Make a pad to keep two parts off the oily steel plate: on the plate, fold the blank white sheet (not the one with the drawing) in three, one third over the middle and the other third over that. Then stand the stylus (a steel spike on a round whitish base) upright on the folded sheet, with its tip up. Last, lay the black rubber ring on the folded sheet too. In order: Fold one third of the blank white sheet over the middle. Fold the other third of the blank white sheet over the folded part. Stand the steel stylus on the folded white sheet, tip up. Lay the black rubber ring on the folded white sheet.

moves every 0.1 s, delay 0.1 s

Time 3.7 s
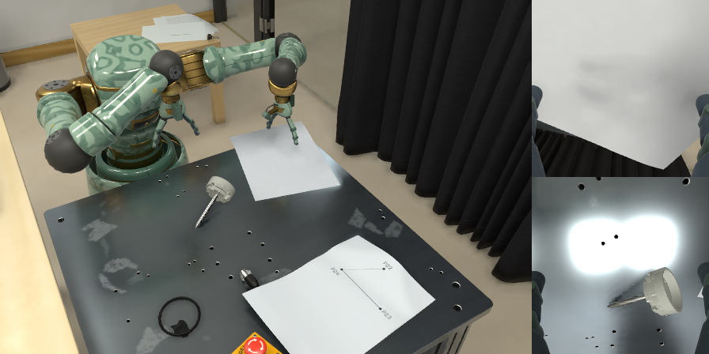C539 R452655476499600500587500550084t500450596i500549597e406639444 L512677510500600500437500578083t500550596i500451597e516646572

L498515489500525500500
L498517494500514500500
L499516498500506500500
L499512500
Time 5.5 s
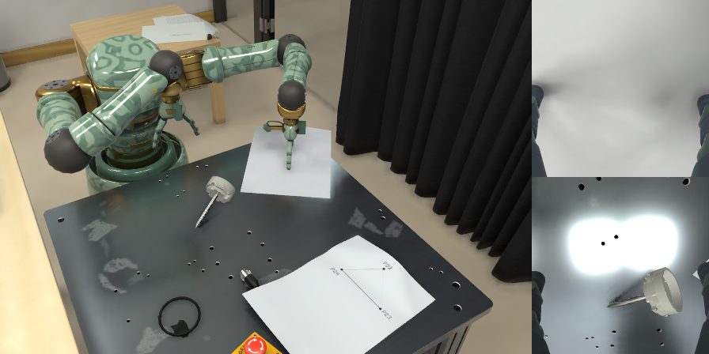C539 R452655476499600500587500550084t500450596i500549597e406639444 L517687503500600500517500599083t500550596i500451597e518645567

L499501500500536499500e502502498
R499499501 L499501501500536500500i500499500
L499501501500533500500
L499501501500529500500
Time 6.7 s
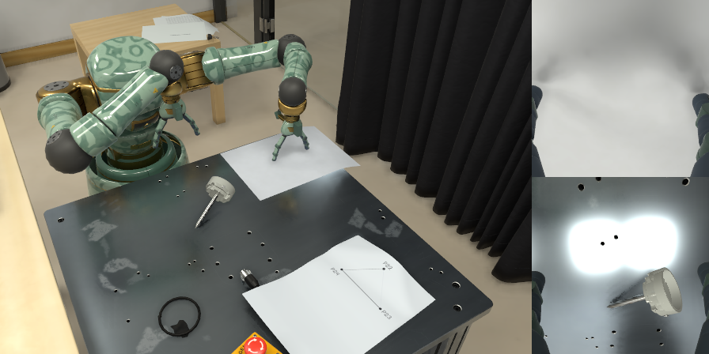C539 R452655476499600500587500550084t500450596i500549597e407639444 L518684503501600500587500550083t500548597i500451597e518645567

L499493500
hold
hold
hold
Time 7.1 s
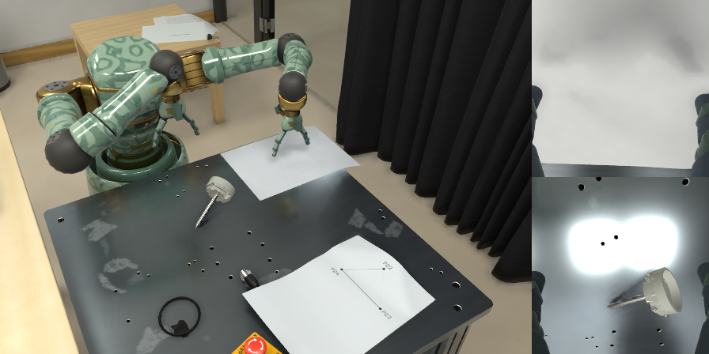C539 R452655476499600500587500550084t500450596i500549597e406639444 L518681503500600500587500550083t500549597i500451597e518644567

hold
hold
L498499501
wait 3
Re496493500
Re488480500 Le502501497
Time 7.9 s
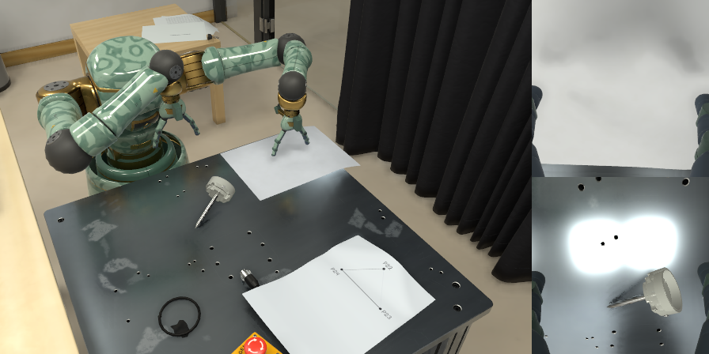C539 R452655476499600500587500550084t500450596i500549597e406639444 L517681503500600500587500550083t500549597i500451597e518644567

Re484471502 Le501502498
Re485470504
Re486469507
Re487468510
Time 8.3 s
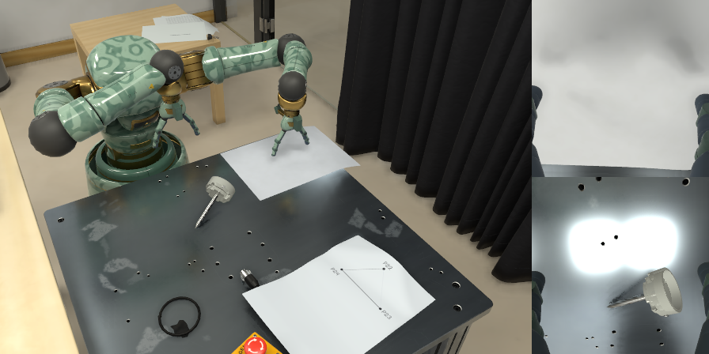C539 R452655476499600500587500550084t500450596i500549597e401628445 L517681504500600500587500550083t500549597i500451597e518644567

Re490472511
hold
Re499496502
hold
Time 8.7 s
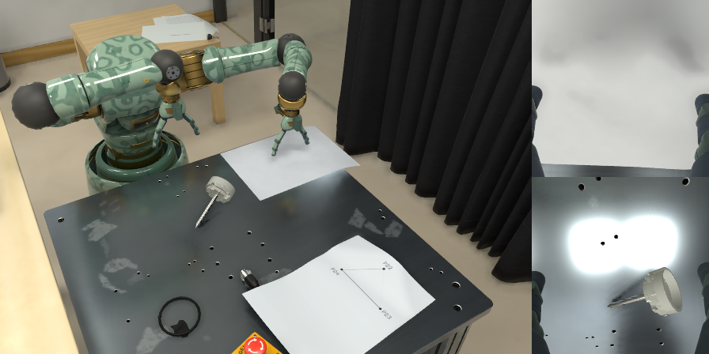C539 R452655476499600500587500550084t500450596i500549597e396617448 L517681504500600500587500550083t500549597i500451597e518644567

hold
hold
R502502503503503499500t500506500i500491500 L505497504497500503500t500494500i500510500
R507506506508508499500t500512500i500488500 L514495509493499507500t500488499i500513500
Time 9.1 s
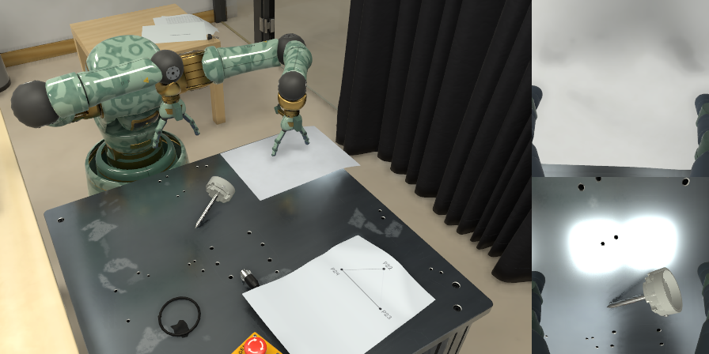C539 R452655476499600500587500550084t500450596i500549597e396616449 L517681503500600500587500550083t500549597i500451597e518644567

R513510510514514498500t500511500i500489500 L526492516489498512500i500512500
R517515513519520498500t500510499i500490499 L535490522484498517500t500491499i500511499
R520518515522523498500t500507500i500489500 L541489525481498519500t500493500i500512500
R522519517524525497500t500505500i500489500e506523492 L544490527480498521500i500510500
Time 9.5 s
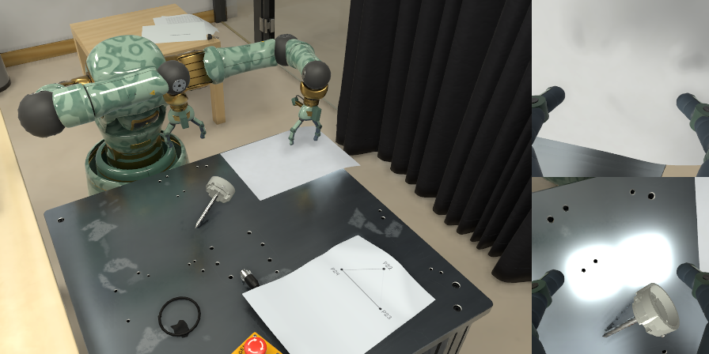C539 R458660481504598520595490530062t500463597i500536597e399621447 L528678510483597483583524550061t500537596i500465597e514649576

R522519517525526497500t500505500i500495500e506524493 L542496525480498523500t500495500i500505500
R522519517525526497500t500505500i500496500e504527493 L538505523481498524500t500495500i500503500e503498495
R522520517525526497500t500504500i500499500 L530516518483498524500t500495500i500501500
R522519518524525497500t500505500i500484497 L522524513485499523500t500494500i500516497
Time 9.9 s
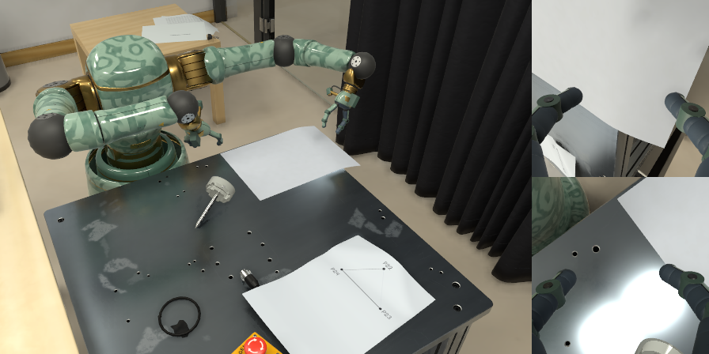C539 R469668489521584550598484486047t500470597i500527597e401632443 L546677520453576455566564539046t500530596i500474597e514650576

R521519518524524497500t500501500i500499500 L511525507489499516500t500499500i500501500
R521519518523523497500t500505499i500495499 L501522501493499508500t500491499i500510498
R519519518518519498500t500501500i500506501 L491515496t500499500i500493501
R516519517513514499500e513511504 L485508493
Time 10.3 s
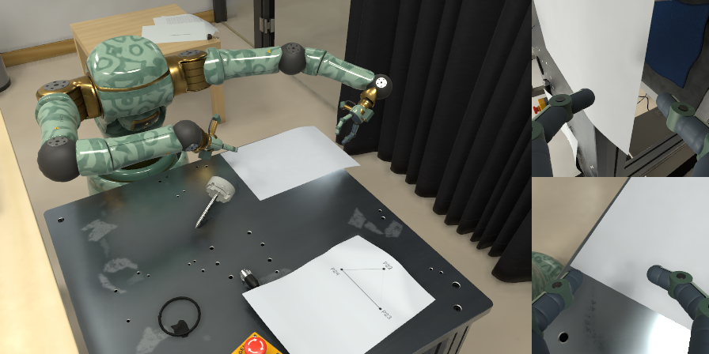C539 R479677497545561564585493447037t500474596i500521596e403644442 L551688523437553443547584527034t500525596i500480596e519650565

R511517514507508499500e513507505 L481502491500500500500
R508515510e512508505 L481498490t500502500
R505512506e508509503 L483496492i500499500
R501510503e505509502 L486496493
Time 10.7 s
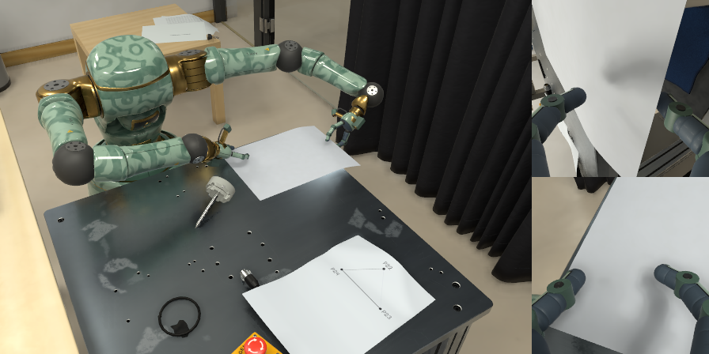C539 R485685503555553565577500436039t500474597i500524597e408647444 L545690519437552443546585527038t500525596i500475597e516651571

R499506501e502507501 L490496495
R499503500e500505500 L494497498
R499504500e502505501
hold
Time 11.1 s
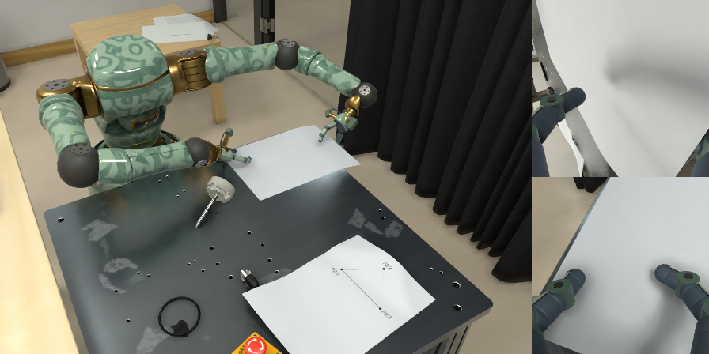C539 R486687503555553565576500436040t500474596i500525597e409649444 L540689517437553443546585527039t500526596i500475597e515651574

Ri500501500
hold
Lt500495500i500505500
Rt500501500
Lt500495500i500505500
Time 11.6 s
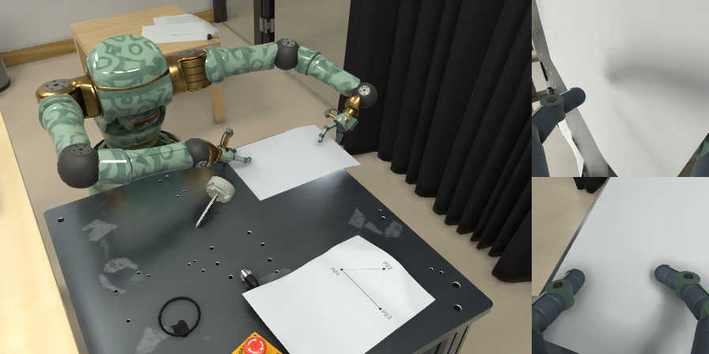C539 R486687503555552565577500436040t500474596i500525597e409649444 L540689517437553443546585527038t500525596i500476597e515651574

Lt500495500i500505500
Lt500495500i500505500
Ri500502500 Lt500495500i500505500
Lt500495500i500505500
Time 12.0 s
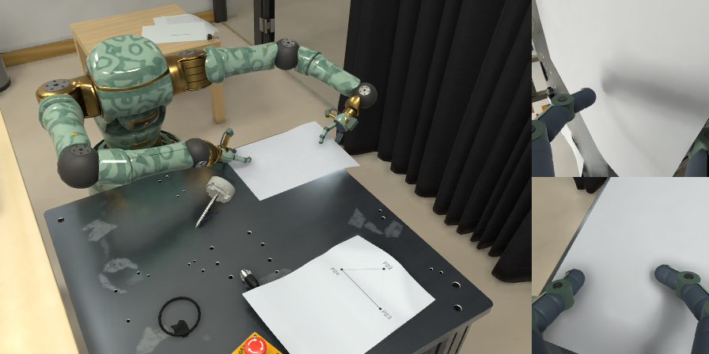C539 R486687503555552565577500436040t500474596i500525597e409649444 L541689517437553443546585527025t500518596i500482597e515651574

Rt500501501 Lt500495500i500505500
Lt500495500i500505500
Lt500495500i500505500
Lt500495500i500505500
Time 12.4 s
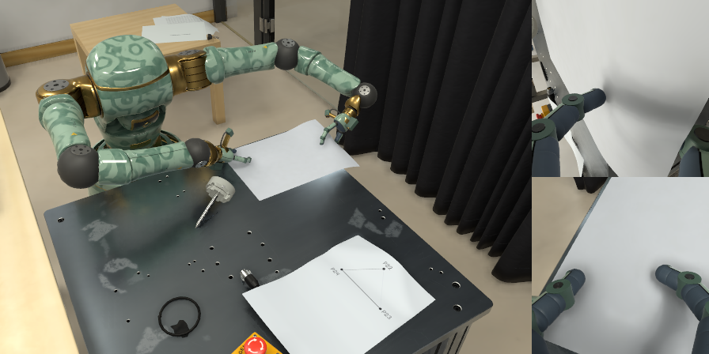C539 R486687503555552565577500436040t500474596i500525596e409649444 L541689517437553443546585527014t500512596i500487597e515651574

Ri500501501 Lt500499500i500502500
Rt500501500 Lt500497499i500505498
Lt500497499i500505498
hold
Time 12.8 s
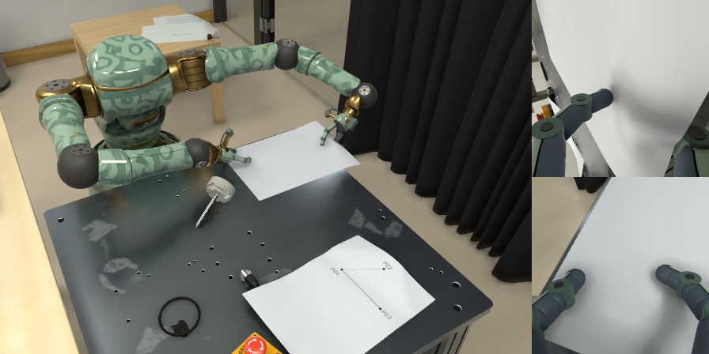C539 R486687503555552565577500436040t500474597i500525597e409650444 L541689517437553443546585527006t500508596i500491597e515651574

Ri500502501
hold
hold
Rt500502500
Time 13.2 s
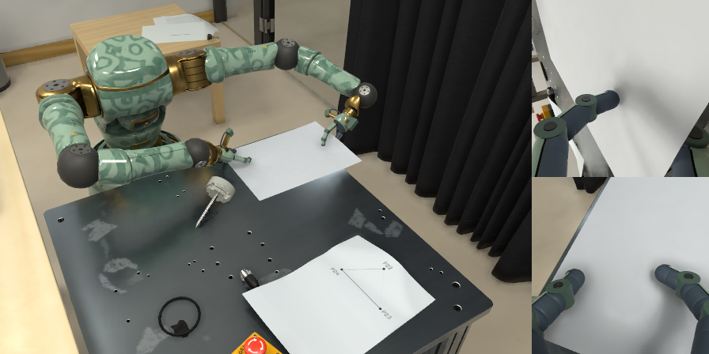C539 R486687503555552565576500435040t500474596i500525597e409649444 L541689517437553443546585527001t500506596i500494595e515651574

L499498500
L498495500502500497500
L497491499504500493500
L496486499507500487500
L496482499511500481500t500499500
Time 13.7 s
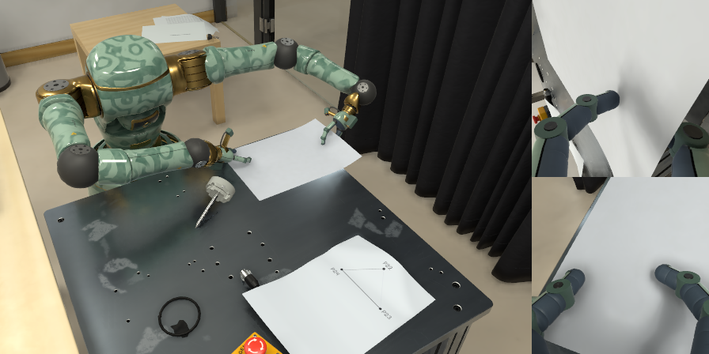C539 R486687503555552565576500435040t500474596i500525597e409649444 L540687517440557444550581529000t500506596i500495595e514651576

L495480498513500477500
L494481497514500475500
Rt500503500i500503500 L492483496515500474500
L491485496515500474500i500502500
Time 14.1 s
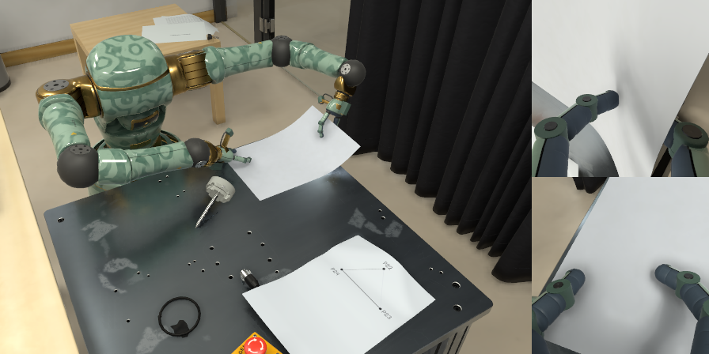C539 R486687503555552565576500435040t500474596i500525597e409649444 L539680516463583458573554542000t500505596i500495595e512652580

L491488496515500474500
L491490495515499475500
L490491494514499475500t500498499
L488492494514500474500
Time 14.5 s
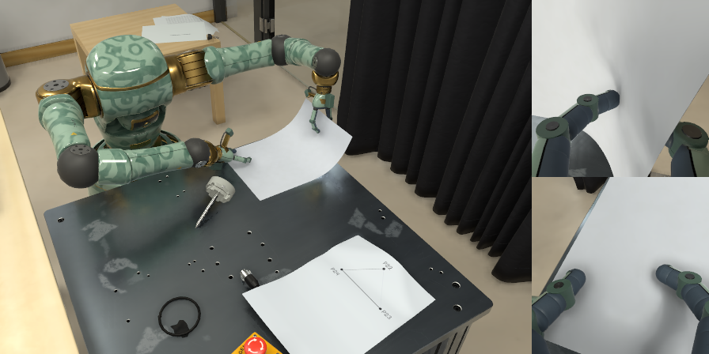C539 R486687503555552565576500436040t500475596i500525597e409649444 L536675514499598479586511550000t500506596i500495596e513650579

L486494493515500474500t500499500i500501500
Rt500502501 L484497492515500475500
L482500491513500478500
Ri500502501 L481502490511500481500
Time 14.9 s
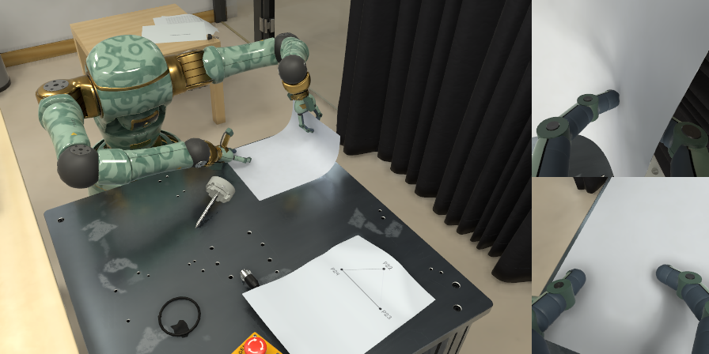C539 R486687503555552565577500436040t500475596i500525597e409649444 L531673511537593501581467548000t500506596i500495596e516646572

L481505489508500485500
Rt500502500 L480507489505500491500
L481509491i500501500
L484510492499500502500e501491486
